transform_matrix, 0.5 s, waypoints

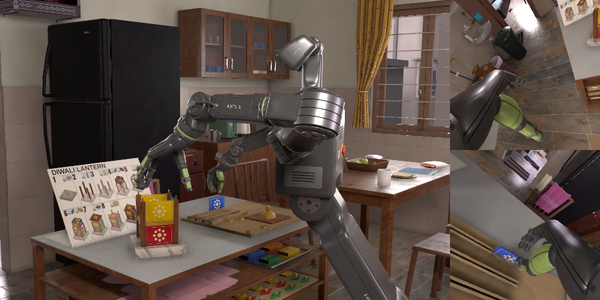R 525 -593 107, 0 0 -100, 92 -38 0, 17, tips 15 31 124, 24 63 126, 6 63 125, -10 40 66, -21 39 60. L 313 398 326, 1 0 -100, -100 0 -1, 96, tips 15 12 123, 21 -106 124, 4 -106 125, -13 -107 122, -28 -104 102. Base. Camera -218 1554 574, 31 -94 -12, -95 -31 1
right matrix: 0.384 0.923 0.001 0.525 0.923 -0.384 0.001 -0.593 0.002 0.000 -1.000 0.107; gripper: 0.017; thumb: 0.015 0.031 0.124; index: 0.024 0.063 0.126; middle: 0.006 0.063 0.125; ring: -0.010 0.040 0.066; little: -0.021 0.039 0.060
left matrix: -0.001 -1.000 0.005 0.313 -1.000 0.001 -0.002 0.398 0.002 -0.005 -1.000 0.326; gripper: 0.096; thumb: 0.015 0.012 0.123; index: 0.021 -0.106 0.124; middle: 0.004 -0.106 0.125; ring: -0.013 -0.107 0.122; little: -0.028 -0.104 0.102
base: 0.000 0.000 0.000

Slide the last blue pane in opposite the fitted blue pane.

right matrix: 0.384 0.923 0.001 0.525 0.923 -0.384 0.002 -0.593 0.002 0.000 -1.000 0.071; thumb: 0.015 0.031 0.125; middle: 0.006 0.062 0.125; ring: -0.010 0.040 0.065
left matrix: 0.000 -1.000 0.005 0.313 -1.000 0.000 -0.003 0.398 0.003 -0.005 -1.000 0.326
